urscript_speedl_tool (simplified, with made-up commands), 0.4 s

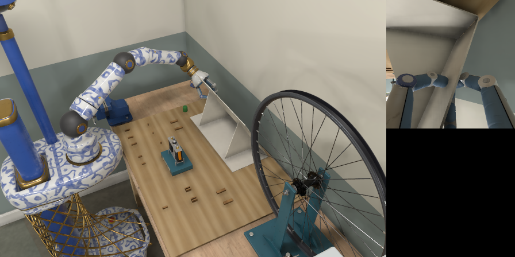R 69 990 1376, 66 61 -44, 75 -50 43, 0, tips 0 -13 132, 5 2 132, -5 2 132. Base. Camera 1140, -3 66 75, 100 4 0

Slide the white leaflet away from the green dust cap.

speedl(in_tool([-0.045, -0.002, 0.045, 0.01, -0.01, 0.00]), a=5)
rq_move(253)
set_thumb([0.000, 0.000, 0.000])
set_index([0.000, 0.000, 0.000])
set_middle([0.000, 0.000, 0.000])
set_base([0.000, 0.000, 0.000])
